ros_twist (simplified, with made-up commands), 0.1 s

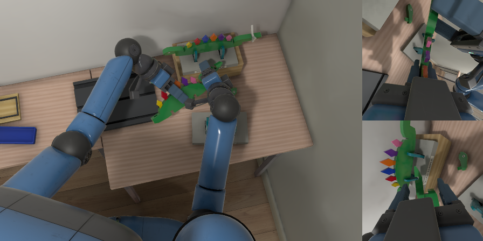R 620 -233 170, 73 14 -67, -51 -54 -67, 74. L 550 -146 154, -32 -69 -65, -56 -41 72, 19. Base. Camera 79 -159 1336, 32 1 -95, 5 -100 1

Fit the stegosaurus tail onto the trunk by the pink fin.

right_twist: {linear: {x: -0.029, y: 0.030, z: -0.036}, angular: {x: 0.03, y: 0.15, z: 0.58}}
right_gripper: {position: 0.074}
left_twist: {linear: {x: 0.000, y: 0.000, z: 0.000}, angular: {x: 0.00, y: 0.00, z: 0.00}}
left_gripper: {position: 0.000}
cmd_vel: {linear: {x: 0.000, y: 0.000}, angular: {z: 0.00}}
